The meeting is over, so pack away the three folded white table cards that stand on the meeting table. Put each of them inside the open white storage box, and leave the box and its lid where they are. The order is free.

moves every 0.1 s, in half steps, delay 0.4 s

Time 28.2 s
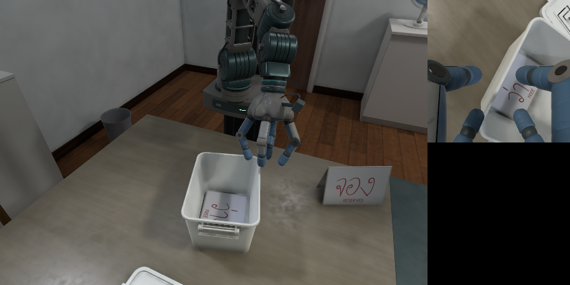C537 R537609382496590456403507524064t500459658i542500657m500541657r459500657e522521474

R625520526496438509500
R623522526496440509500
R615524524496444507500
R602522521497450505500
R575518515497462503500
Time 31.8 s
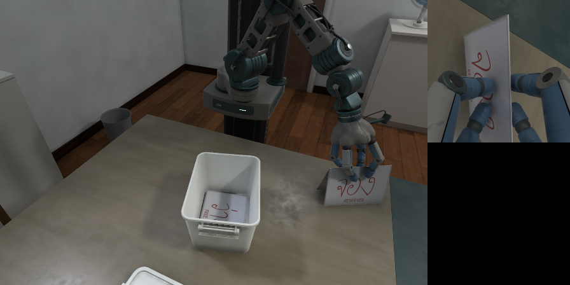C537 R601635393526591467432492427029t500480658i527500658m500528658r472500657e548530457

Rt500516490i479500487m500481488
Rt500513492i483499490m500485491r517499490
Rt500509495i489499495m500491496r510499495
Ri489499494r510499495
Ri489499494r511499494
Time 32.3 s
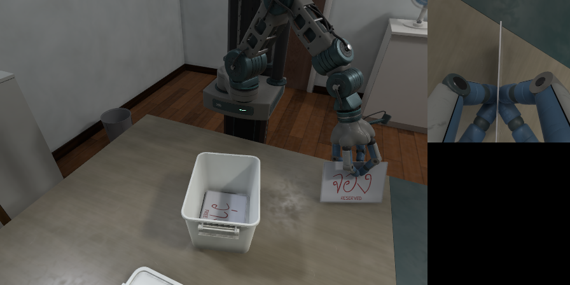C537 R601635393526591467432492427001t500490652i511500651m500510650r489500650e548530457

Rt500510494i489498494r511498494
R496486499i489498494r511498494
R489464498i489498493r511498493
R479436497t500511494i489498493m500491495r511498493
R472410494i489498493r511497493
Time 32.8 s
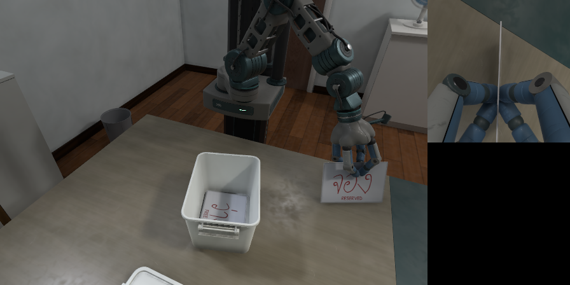C537 R601635393526591466432492427002t500490653i511500652m500511652r489500652e548530457

R466394494502502500500t500513492i485497491m500488493r515497491
R459386493502504500500t500515490i482497488m500484490r518497488
R444392491502512500500t500518488i479497486m500481488r521497485
R427406487503524497500i479497486r521497485
R408432483505542495500i479497486m500482488r521497485
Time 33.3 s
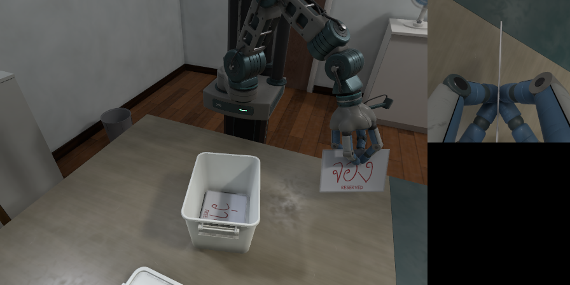C537 R595617392526591466432493427002t500490653i511500652m500511652r489500652e539525464

R390460479505556495500i479497486r521497485
R379480477504564493500t500518487i479497486r521497485
R378486478504568491500i479496486m500483489r521496485
R378488478504568491500i479496486r521496485
R380490479502566491500i479496486r521496485
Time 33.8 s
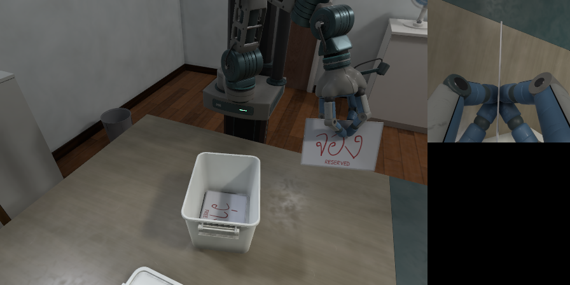C537 R577596389521591463417497445001t500491653i511500652m500510652r489500651e529522472

R382492479501566494500i479496486r521496485
R382494479497568497500i480496486r521496485
R386496478494568499500i480496486r521496485
R386496478493566504500i480496486m500484490r521496485
R391496481491564506500t500519486i480495486r521495485
